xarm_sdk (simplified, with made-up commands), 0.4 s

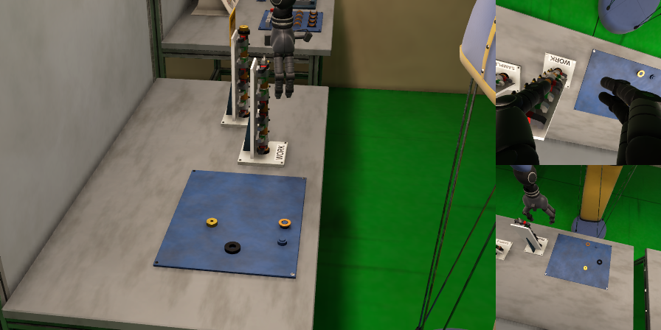R 589 -397 286, -1 -1 -100, -9 100 0, 88, tips 0 -61 176, 15 48 177, -15 50 178. Base. Camera 666 1321 1022, 1 -86 -51, -100 -1 0
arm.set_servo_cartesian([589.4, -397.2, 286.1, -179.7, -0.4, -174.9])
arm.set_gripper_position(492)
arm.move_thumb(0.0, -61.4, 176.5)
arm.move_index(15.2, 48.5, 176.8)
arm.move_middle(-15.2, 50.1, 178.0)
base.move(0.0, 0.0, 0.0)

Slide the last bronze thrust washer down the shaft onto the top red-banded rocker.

arm.set_servo_cartesian([594.8, -337.1, 246.9, -179.9, 0.0, -169.0])
arm.set_gripper_position(317)
arm.move_thumb(0.0, -45.0, 173.0)
arm.move_index(15.2, 32.5, 159.7)
arm.move_middle(-15.2, 33.6, 160.2)
base.move(-0.1, 0.0, 0.0)
